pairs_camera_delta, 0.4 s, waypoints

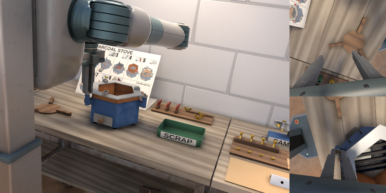R -240 -28 1223, -11 93 35, 66 -19 72, 14. L -448 -141 1388, -10 93 35, 14 36 -92, 82. Base. Camera 589, 11 -93 -35

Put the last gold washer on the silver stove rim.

R: position x=+0 y=-1 z=-1 rotation rx=+0.0 ry=+0.0 rz=+0.1 grip=+15 | L: position x=+0 y=+0 z=+0 rotation rx=+0.0 ry=+0.0 rz=+0.1 | base forward=+0 left=+0 turn_left=+0.0
